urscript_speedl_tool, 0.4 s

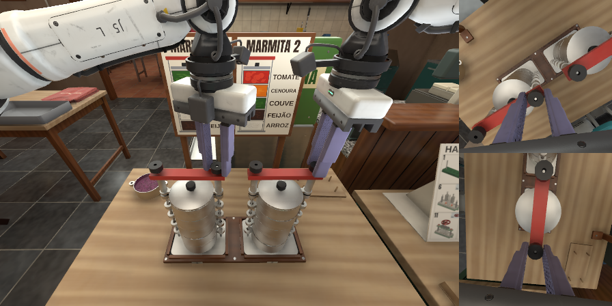R 183 243 276, 0 100 0, 5 0 100, 26. L -26 244 276, 0 100 0, 91 0 -42, 32. Base. Head 0 37. Camera 547, 0 61 80, 100 0 0

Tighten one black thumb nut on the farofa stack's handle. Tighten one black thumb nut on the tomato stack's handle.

speedl(in_tool([0.000, 0.000, -0.002, 0.01, 0.00, -0.53]), a=5) # right
rq_move(182) # right
speedl(in_tool([0.001, 0.000, -0.002, 0.00, 0.00, -0.54]), a=5) # left
rq_move(181) # left
set_base([0.000, 0.000, 0.000])
set_head([0.00, 0.00])
